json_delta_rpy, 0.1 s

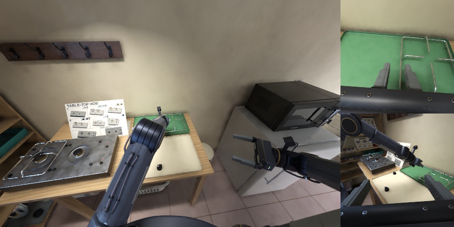R 364 -278 314, 41 90 -12, 91 -41 3, 110. L 738 87 133, 78 12 -62, 15 -99 -1, 29. Base. Camera 59 -1 727, 79 1 -61, 2 -100 0

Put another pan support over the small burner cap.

{"left": {"position": {"x": 10.0, "y": -21.2, "z": -2.1}, "rotation": {"roll": 0.3, "pitch": 0.4, "yaw": 0.1}}}
